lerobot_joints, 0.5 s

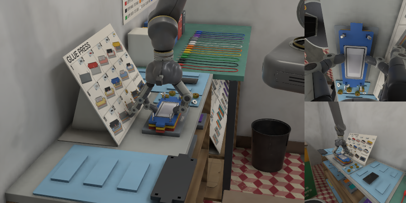R joints -8 37 13 123 -27 27 13, 462 145 48, -3 -1 -100, 95 31 -3, 48, tips 0 -37 160, 30 106 171, 0 34 161, -30 101 173. Torso joints 853. Base. Camera -162 1225 616, 49 -78 -39, -85 -52 -1
{"j1.pos": -8.1, "j2.pos": 36.8, "j3.pos": 13.1, "j4.pos": 123.4, "j5.pos": -27.3, "j6.pos": 27.2, "j7.pos": 12.8, "grip.pos": 32, "thumb_x.pos": 0.0, "thumb_y.pos": -37.4, "thumb_z.pos": 160.3, "index_x.pos": 30.3, "index_y.pos": 106.2, "index_z.pos": 171.4, "middle_x.pos": 0.0, "middle_y.pos": 34.3, "middle_z.pos": 160.9, "ring_x.pos": -30.3, "ring_y.pos": 100.8, "ring_z.pos": 173.5, "t1.pos": 852.7, "forward.pos": 0.0, "left.pos": 0.0, "turn_left.pos": 0.0}

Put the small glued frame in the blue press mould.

{"j1.pos": -7.9, "j2.pos": 36.2, "j3.pos": 13.4, "j4.pos": 123.5, "j5.pos": -27.2, "j6.pos": 27.8, "j7.pos": 12.5, "grip.pos": 36, "thumb_x.pos": 0.0, "thumb_y.pos": -41.5, "thumb_z.pos": 165.5, "index_x.pos": 30.3, "index_y.pos": 107.7, "index_z.pos": 170.8, "middle_x.pos": 0.0, "middle_y.pos": 38.5, "middle_z.pos": 167.2, "ring_x.pos": -30.3, "ring_y.pos": 102.8, "ring_z.pos": 172.5, "t1.pos": 852.7, "forward.pos": -0.1, "left.pos": 0.0, "turn_left.pos": 0.0}
